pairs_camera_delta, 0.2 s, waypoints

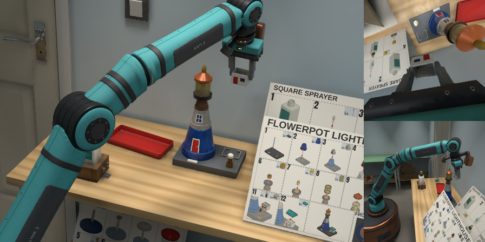R 179 -143 1812, 4 74 67, -91 -25 33, 49. Camera 1069, 5 -87 -49

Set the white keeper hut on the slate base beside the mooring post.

position x=+6 y=+62 z=+36 rotation rx=-0.9 ry=-3.1 rz=-1.7 grip=-10
